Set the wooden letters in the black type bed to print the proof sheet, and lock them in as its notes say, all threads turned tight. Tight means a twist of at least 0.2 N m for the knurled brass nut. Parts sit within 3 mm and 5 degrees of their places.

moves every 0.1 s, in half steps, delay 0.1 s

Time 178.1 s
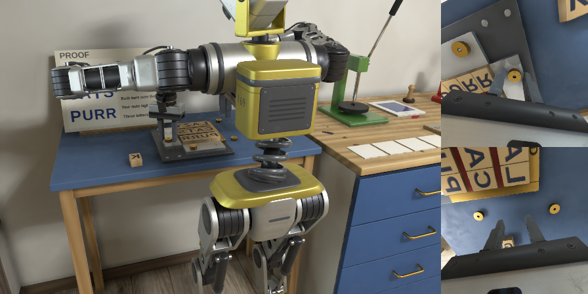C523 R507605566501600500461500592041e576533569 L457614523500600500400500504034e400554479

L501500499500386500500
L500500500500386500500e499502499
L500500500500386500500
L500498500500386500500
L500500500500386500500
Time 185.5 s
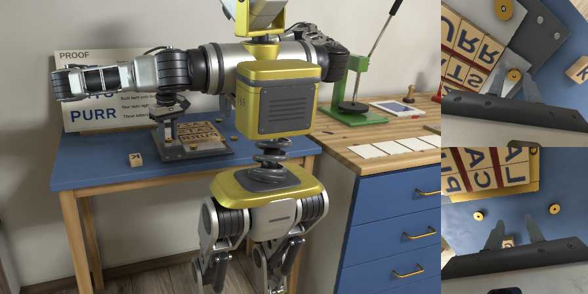C523 R507605566501600500461500592041e576533569 L457614523500600500437500422034e400555479

L500500500500386500500
L500500500500394500500
L500500500500434500500
L500500500500474500500
hold
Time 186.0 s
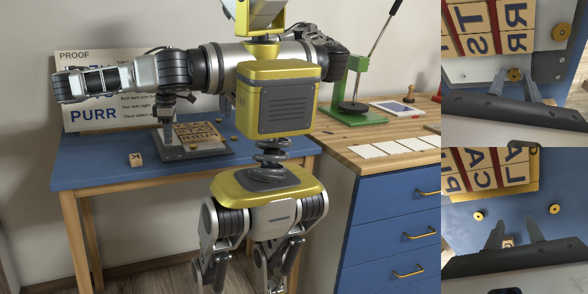C523 R507605566501600500461500592041e576533569 L457614523500600500504500400034e401557479

hold
hold
hold
L500502500
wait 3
L500500500500504500483
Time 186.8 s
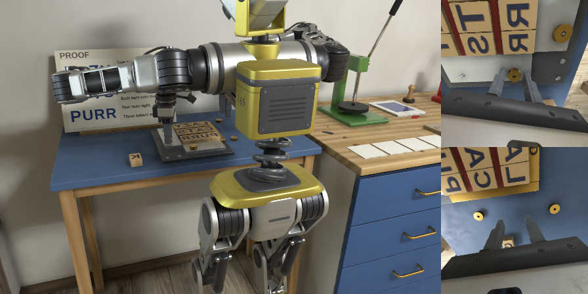C523 R507605566501600500461500592041e576533569 L457614523500600500504500400034e401557479

L500500500500512500500
L500500500500538500500
L500500500500570500500
L500500500500598500500
L500500500500614500490e497486503
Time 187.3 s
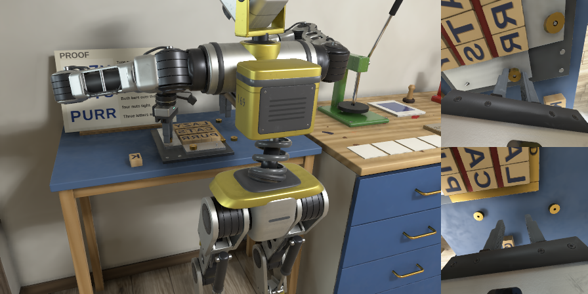C523 R507605566501600500461500592041e576533569 L457614523500600500467500406024e401557479

L501500499500620500500
L501500499500620500500
L501500499500620500500
L500500500500622500500
L500500500500622500500e499488501
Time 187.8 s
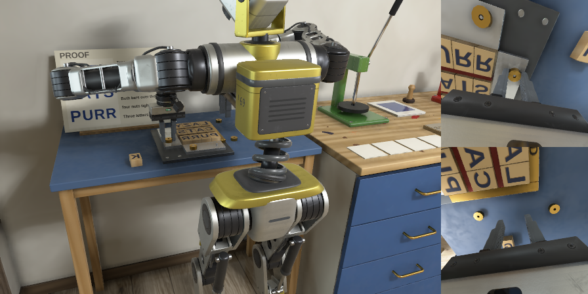C523 R507605566501600500461500592041e576533569 L458614523500600500401500486024e400554479

L500500500500622500500
L500500500500622500500
L500500500500622500500
L499500499500622500500
L499500499500620500500e500488503
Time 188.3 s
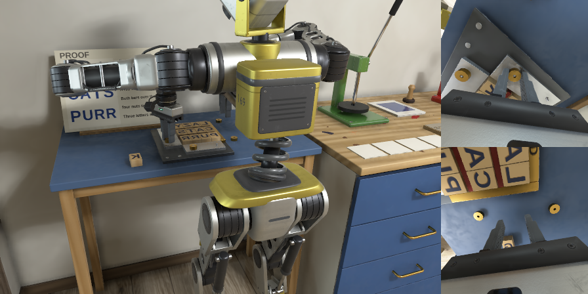C523 R507605566501600500461500592041e576533569 L458614523500600500445500584024e400552480

L500500500500620500500
L500500500500622500500
L500500500500622500500
L500498500500622500500
L500498500500622500500e501490504
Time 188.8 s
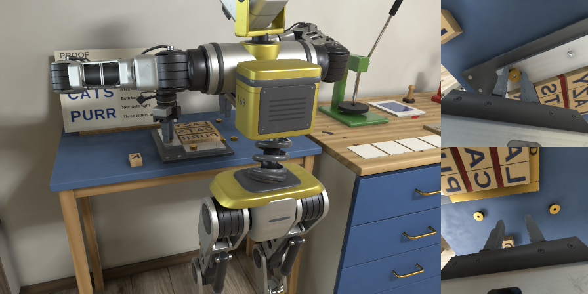C523 R507605566501600500461500592041e576533569 L458614523500600500551500586024e400550480

L500498500500622500500
L500498500500622500500
L500498500500620500500
L500498500500618500500e500490503
L500498500500610500500
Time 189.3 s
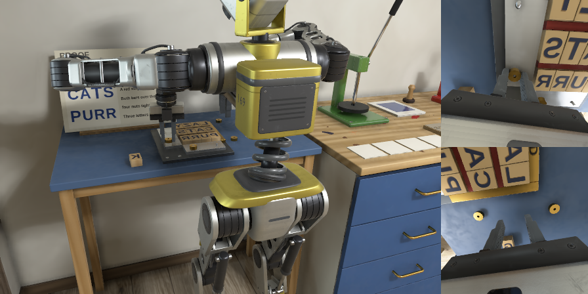C523 R507605566501600500461500592041e576533569 L458614523500600500600500492024e400548481

L500498500500570500500
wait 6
L500496500
hold
hold
L500496500500498500510
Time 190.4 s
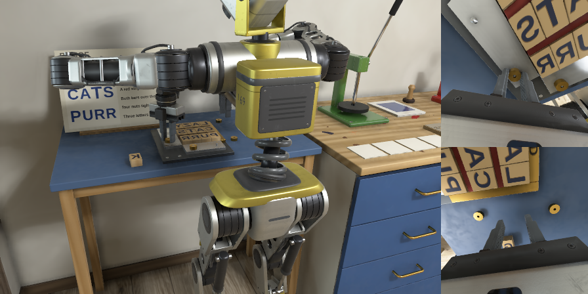C523 R507605566501600500461500592041e576533569 L457614523500600500588500452024e400548481

L500496500500488500500
L500498500500450500500
L500502500500410500500
L500502500500390500500e499502499
L500500497500384500500
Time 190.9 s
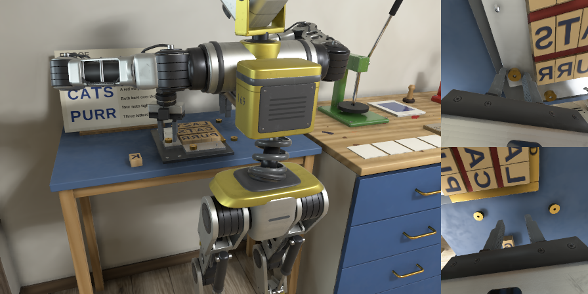C523 R507605566501600500461500592041e576533569 L457614523500600500600500506034e400548481

L501500499500382500500
L500500500500382500500
L499500501500382500500
L500502500500382500500e500502500
L500500500500382500500
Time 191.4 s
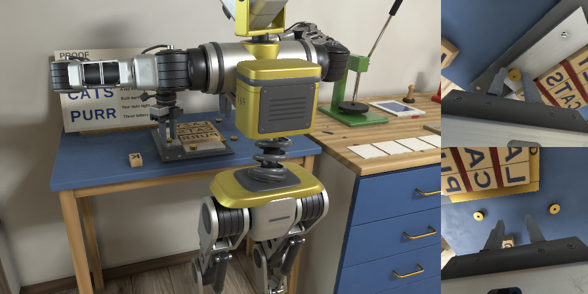C523 R507605566501600500461500592041e576533569 L457614523500600500541500591034e400550480

L500500500500382500500
L500500500500380500500
L500500500500380500500
L500500500500382500500
L500500500499382499500e500500500
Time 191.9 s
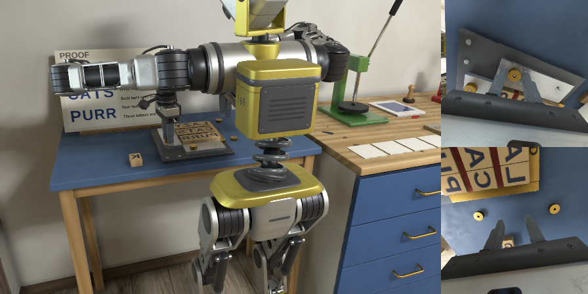C523 R507605566501600500461500592041e576533569 L458614523500600500437500578034e400553480

L500500500499382499500
L500500500500382500500
L500502497500382500500
L500500500500382500500
L500500500500382500500
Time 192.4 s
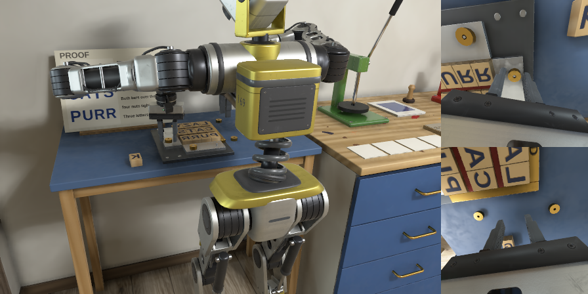C523 R507605566501600500461500592041e576533569 L457614523500600500402500480034e400554479

L500500500500382500500e501506499
L500500500500382500500
L500500500500380500500
L500502500500380500500e501508499
L500500500500390500500
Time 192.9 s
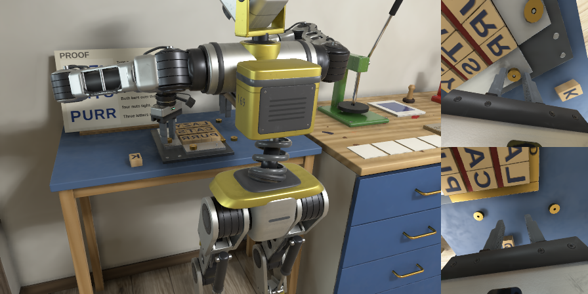C523 R507605566501600500461500592041e576533569 L457614523500600500473500404034e401556479

L500500500500430500500
hold
hold
hold
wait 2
L500502500
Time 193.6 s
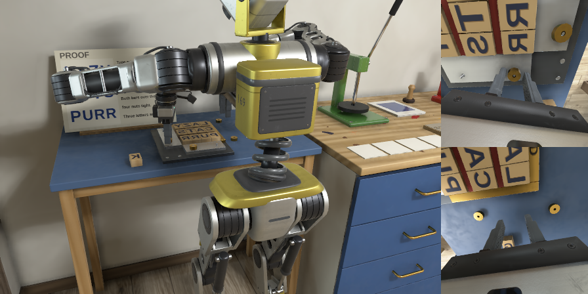C523 R507605566501600500461500592041e576533569 L457614523500600500504500400034e401557478

hold
hold
hold
L500500500500502500484
L500500500500510500500
L501500499500538500500
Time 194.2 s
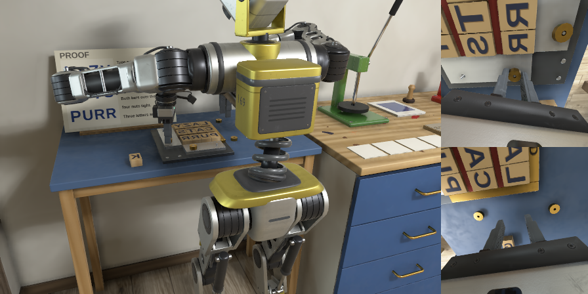C523 R507605566501600500461500592041e576533569 L457614523500600500501500400024e401557478

L500500500500570500500
L500500500500598500500e498486504
L500500500500614500490
L501500499500620500500
L501500499500620500500
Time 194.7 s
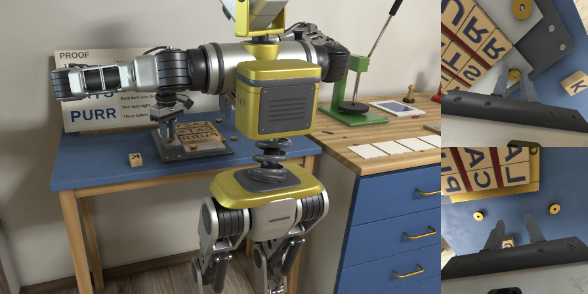C523 R507605566501600500461500592041e576533569 L457614523500600500423500436024e400555479

L501500499500622500500
L501500499500622500500
L500500500500622500500e500490503
L499500499500622500500
L499500499500622500500
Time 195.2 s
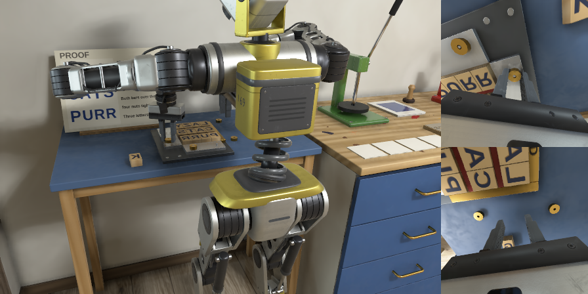C523 R507605566501600500461500592041e576533569 L458615523500600500409500542024e400553479

L499500499500620500500e501488504
L499500499500620500500
L499500499500622500500
L499500499501622501500
L500500500501622501500
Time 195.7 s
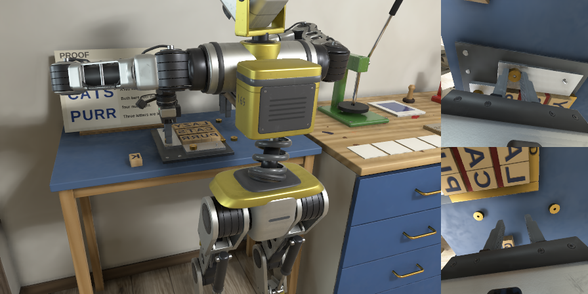C523 R507605566501600500461500592041e576533569 L458615523501600500498500600024e400551480

L500498500501622501500
L500498500500622500500e498484504
L500498500500622500500
L500498500500620500500
L500498500500620500500
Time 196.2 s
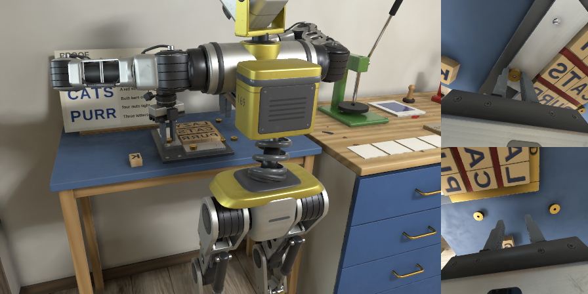C523 R507605566501600500461500592041e576533569 L458615523500600500589500545024e400549481

L500498500500622500500
L500498500500620500500
L500498500500610500500e499490501
L500498500500568500500
L500498500500526500500
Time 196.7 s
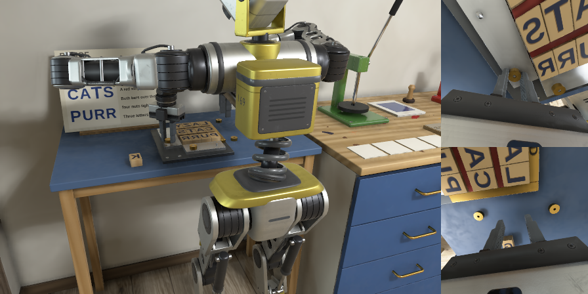C523 R507605566501600500461500592041e576533569 L458615523500600500588500453024e400547481

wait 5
L500496500
hold
hold
L500496500500496500510
L500496500500486500500
L500498500500450500500
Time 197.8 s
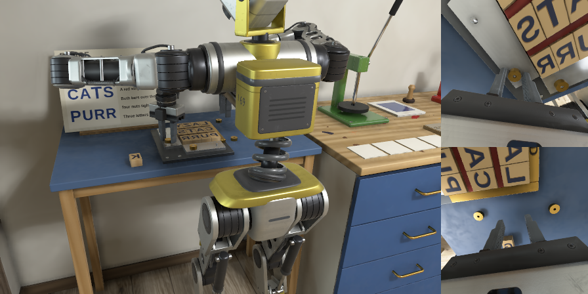C523 R507605566501600500461500592041e576533569 L458614523500600500590500455034e400547481

L499502499500412500500
L499502499500390500500
L501500499500384500500e499502499
L501500499500382500500
L500500500500382500500
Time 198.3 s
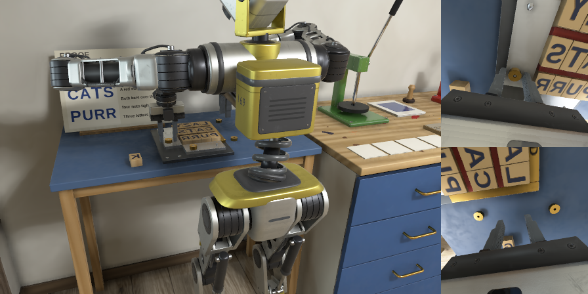C523 R507605566501600500461500592041e576533569 L458614523500600500588500548034e400549481

L500500500500382500500
L499500501500382500500
L500500500500382500500e500502500
L500500500500380500500
L500500500500382500500
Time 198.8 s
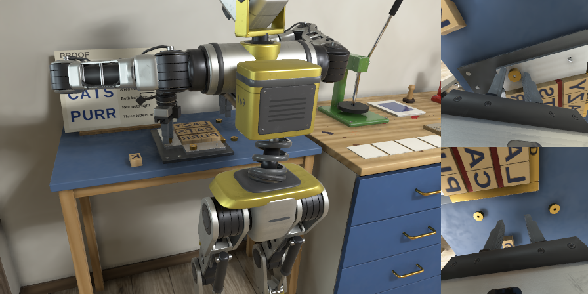C523 R507605566501600500461500592041e576533569 L458614523500600501498500600034e400551480

L500500500499382499500
L500502500499382499500
L500502500500382500500
L500500500500382500500e503504500
L500500500500382500500
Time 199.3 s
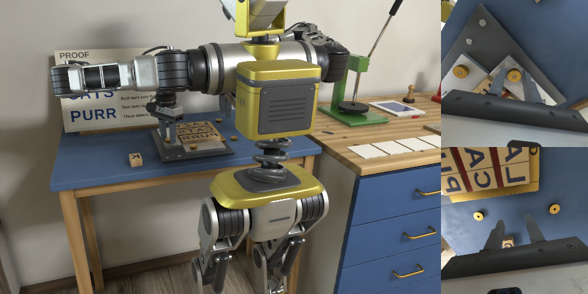C523 R507605566501600500461500592041e576533569 L458614523500600500410500544034e400553479

L500500500500382500500
L500500500500382500500
L500500500500382500500e500504500
L500500500500382500500
L500500500499380499500
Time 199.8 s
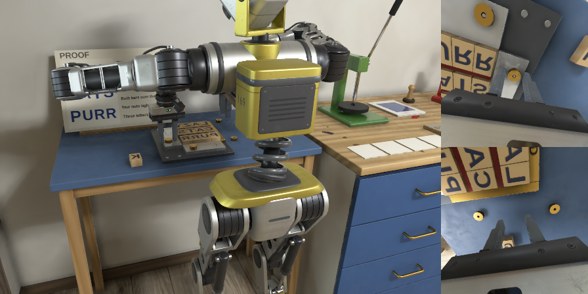C523 R507605566501600500461500592041e576533569 L457614523500600500419500441034e400555479

L501500499499388499500
L500500500500430500500
hold
hold
L501500499500500500500
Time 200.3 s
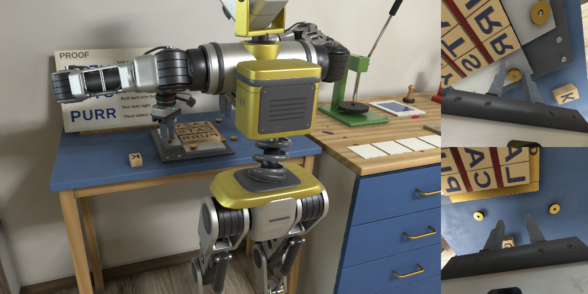C523 R507605566501600500461500592041e576533569 L457614523500600500460500408034e401556479

hold
L500500500
hold
hold
L500502500
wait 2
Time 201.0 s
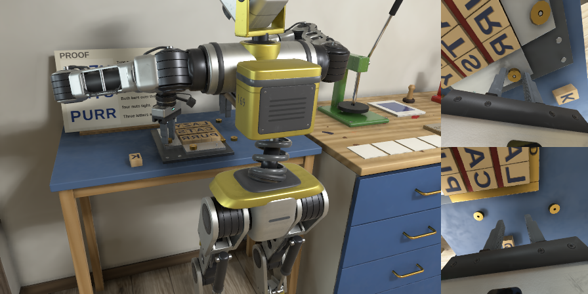C523 R507605566501600500461500592041e576533569 L458615523500600500461500408034e401557479

hold
L500500500500502500484
L499500501500512500500
L500500500500540500500e499492501
L500500500500570500500
L500500500500596500500
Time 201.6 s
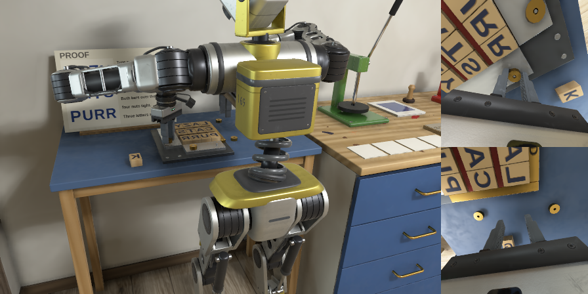C523 R507605566501600500461500592041e576533569 L458615523500600500443500418024e401556479

L500500500500612500490
L500500500500620500500e497486503
L500500500500622500500
L500500500500622500500
L500500500500622500500
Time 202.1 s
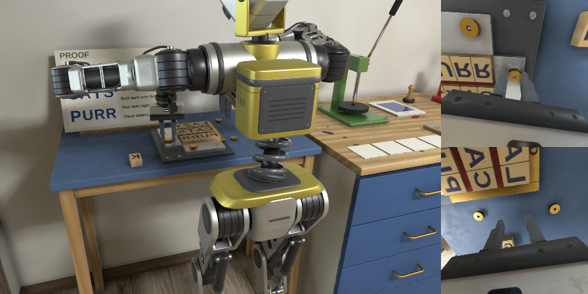C523 R507605566501600500461500592041e576533569 L458615523500600500400500509024e400553480

L500500500500622500500
L500500500500622500500
L500500500500620500500e499490501
L500500500500620500500
L500500500500622500500
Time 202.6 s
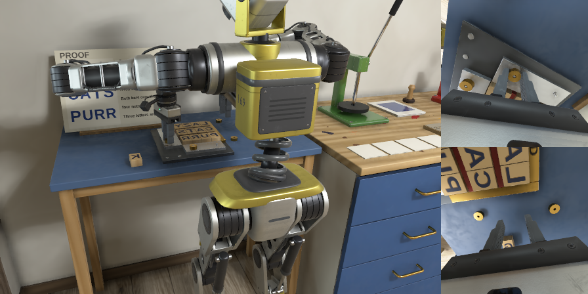C523 R507605566501600500461500592041e576533569 L457615523500600500464500593024e400552480

L500500500500622500500
L500500500500622500500e497486503
L500500500500622500500
L500500500500622500500
L500500500500618500500
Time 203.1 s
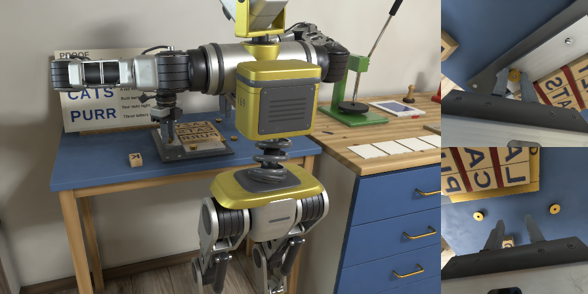C523 R507605566501600500461500592041e576533569 L457615523500600500569500572024e400549481

L500500500500604500500
L500500500500590500500
L500500500500584500500
L500500500500582500500e499488501
L500500500500582500500
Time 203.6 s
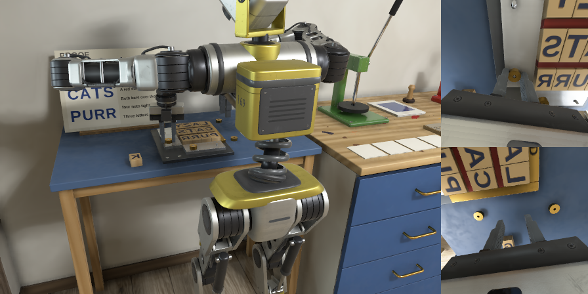C523 R507605566501600500461500592041e576533569 L458615523500600500600500493025e400548481

L500500500500574500500
L500500500500546500500
hold
L500498500500506500500
hold
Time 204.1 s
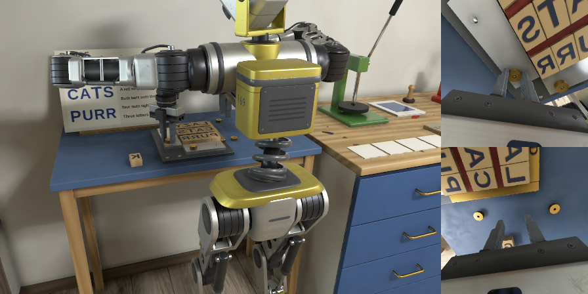C523 R507605566501600500461500592041e576533569 L458615523500600500588500453024e400547481

hold
hold
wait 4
L500498500500502500517
hold
hold
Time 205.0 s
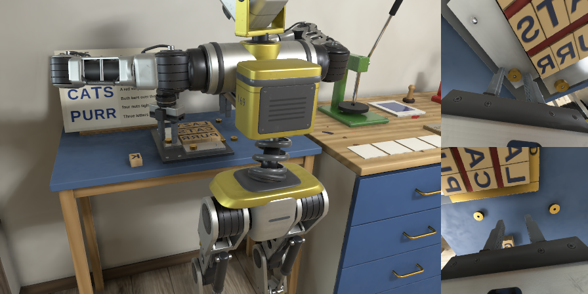C523 R507605566501600500461500592041e576533569 L458615523500600500588500452041e400547481

L500498500
L500488500
L500476500500498500500
L505464509500482500500
L513460520500462500500
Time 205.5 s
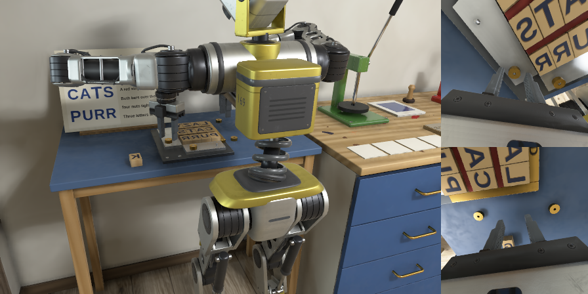C523 R507605566501600500461500592041e576533569 L458610524500600500590500456041e400545482

L528472542500434500500
L540488561500408500500
L549500577500396500500e544502590
L554502586500392500500e550502590
L556504587500390500500e557506586
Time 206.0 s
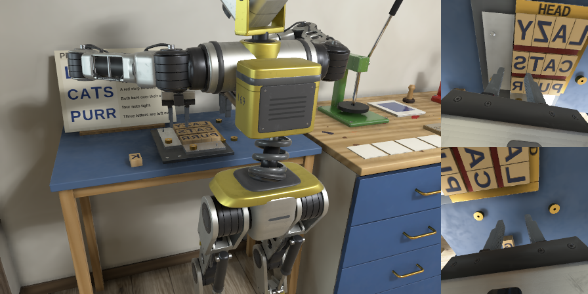C523 R507605566500600500461500592041e576532569 L469606541500600500594500535041e409545501

L556504587500390500500e560512578
L553504582501398499500e562508568
L533504551501434499500
L513500520
L501500504497496503500
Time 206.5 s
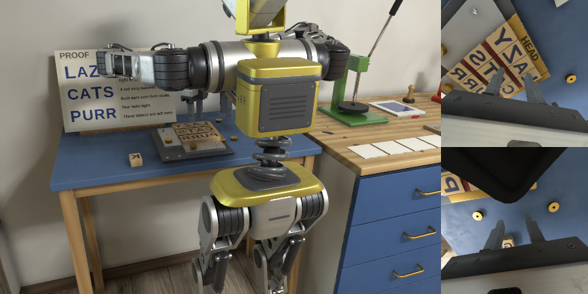C523 R507605567499600497464502593041e577533569 L479607557501600502549498587041e419547514

hold
hold
R507500499509490498500 L483498491493498504500
R518502502510488496500 L470496482491492505500
R534502490512490495500 L463494483490482507500
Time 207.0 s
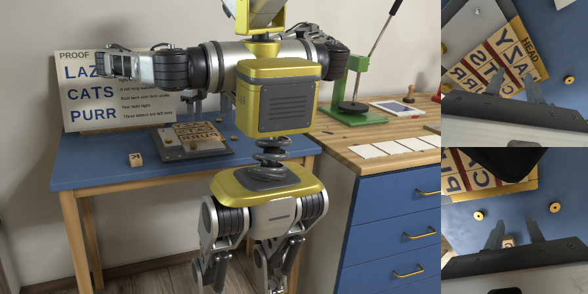C523 R509605567500600499461501592041e579533569 L476607555500600501546499589041e418547512

R542504469 L471496489493478504500
R538508441504496499500 L483498494496484501500
R528516421 L493500498497492500500
R512520416 L505502509499486501500
R499520422500498500500 L516502521499472501500
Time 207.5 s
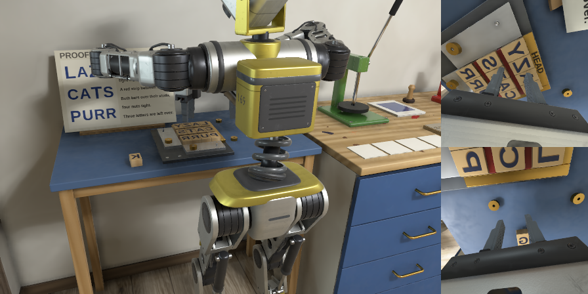C523 R517608551501600503458497591041e583532569 L473606554499600498532503595041e417546511

R493512444 L532504541501450501500
R492504464 L545508559501432501500
R495502483 L556510573501422501500e572506558
Re493494498 L563508581501420501500e581502559
L563508584503420503500
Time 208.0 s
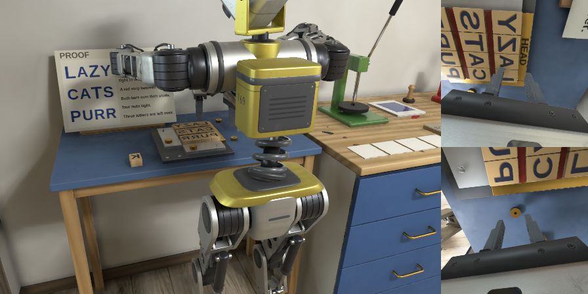C523 R515610542501600503458497590041e577533569 L485608570499600497472503596041e432548524

L561508582503420503500
R499498501 L559508576503420503500
L554508568503424503500
R500500500 L539506551504440502500
L524504532503460500500
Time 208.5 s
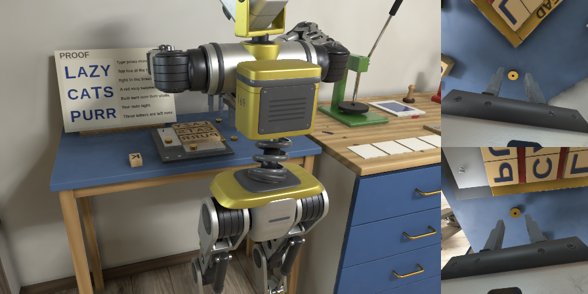C523 R515610542501600503457498590041e577532569 L500610589498600497418500557041e457550533

L509502516503480500500
hold
hold
L500500500500500500500
hold
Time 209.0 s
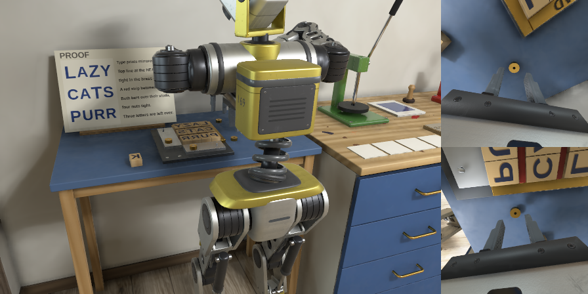C523 R515610542501600503457497590041e577532569 L501610591498600498413500549041e460551534

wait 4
L500502500
hold
hold
hold
R499500501499490499500
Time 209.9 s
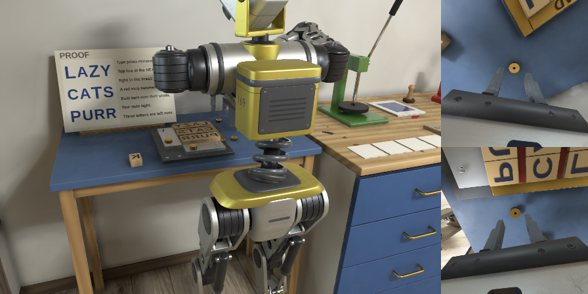C523 R515610542501600503457498590041e577532569 L501611591498600497413500549041e460551534

R499500501497478500500
R497502503497462500500
R497506503496452501500
R497516503496460501500
R499526501497474500500
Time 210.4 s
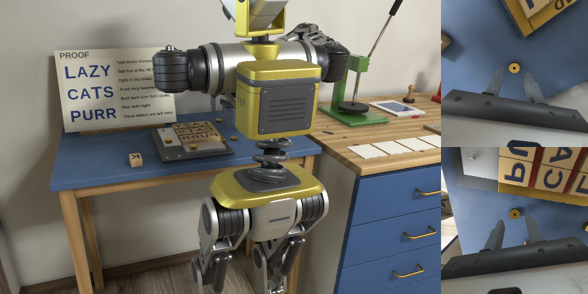C523 R515611543500600500431500573041e578534569 L501611591498600497413500549041e460551534

R500538500500486500500
R500542500
R500534500500500500500
R500522500
hold
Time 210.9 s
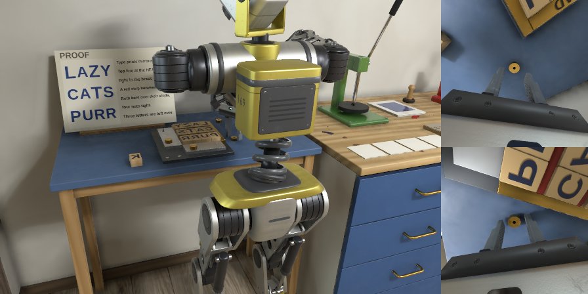C523 R515620543500600500427500568041e576539569 L501611591498600497413500549041e460551534

hold
R500500500
hold
R500500500500500500476
hold
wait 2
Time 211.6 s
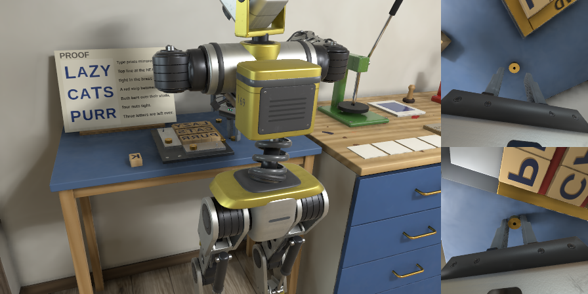C523 R515620543500600500427500568024e576540569 L501611591498600497413500549041e460551534

R500498500
R500488500
R500474500500498500490
R497452497500488500500
R495438491500474500500
R489442483500444500500
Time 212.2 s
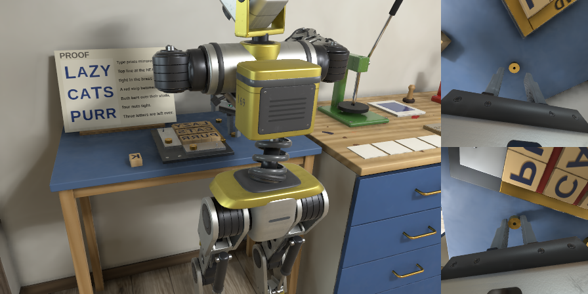C523 R514613542500600500423500564024e577534569 L501611591498600497413500549041e460551534

R483458475500416500500e478472496
R477478466499400499500e461480495
R475494461499394499500
R474500459500392500500
R474502459499392501500
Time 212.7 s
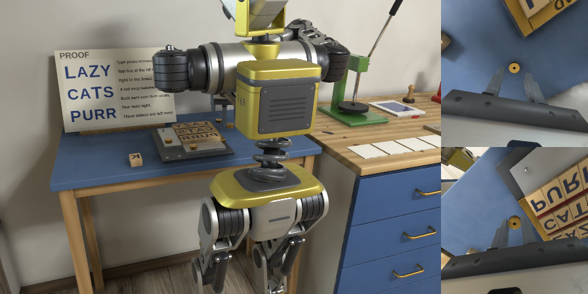C523 R509606534501600500401501486024e568531568 L501611591498600497413500549041e460551534

R472502458499394501500
R474504459500394500500
R474502459500392500500
R474502459500392500500e454500488
R476502462499394501500e457496485
